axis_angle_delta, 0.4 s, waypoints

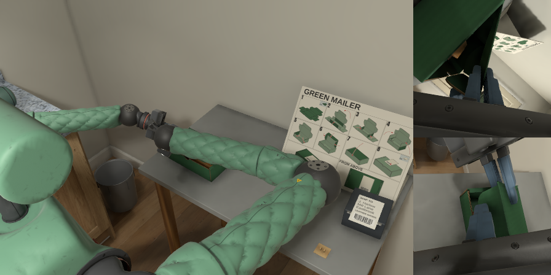R 699 289 107, 53 48 -70, 81 -4 59, 0. L 751 305 113, 35 -90 -27, 50 -7 86, 7. Base. Camera -44 -540 1007, 58 52 -63, 62 -78 -7

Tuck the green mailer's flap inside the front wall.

right position: -0.6 0.0 -1.4; rotation: -0.59 0.68 -0.44 0.3
left position: -1.0 0.1 -1.6; rotation: -0.13 -0.99 -0.03 10.3; gripper: 0.6
base: 0.0 0.0 0.0
